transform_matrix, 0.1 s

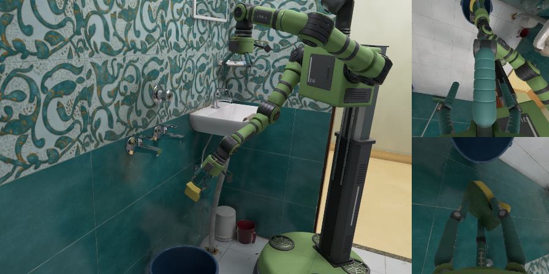R 613 -71 672, 55 -13 -83, -20 94 -28, 45. L 477 -9 1140, 0 0 -100, 0 -100 0, 102. Camera 1016 1140 1290, -32 -90 -30, -94 33 4
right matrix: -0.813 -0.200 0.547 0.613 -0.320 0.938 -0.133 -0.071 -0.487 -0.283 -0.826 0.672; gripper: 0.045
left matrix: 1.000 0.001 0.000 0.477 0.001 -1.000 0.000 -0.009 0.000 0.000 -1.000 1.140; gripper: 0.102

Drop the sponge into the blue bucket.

right matrix: -0.812 -0.200 0.548 0.613 -0.320 0.938 -0.133 -0.071 -0.488 -0.284 -0.826 0.668; gripper: 0.044
left matrix: 1.000 0.000 0.000 0.477 0.000 -1.000 0.000 -0.009 0.000 0.000 -1.000 1.136
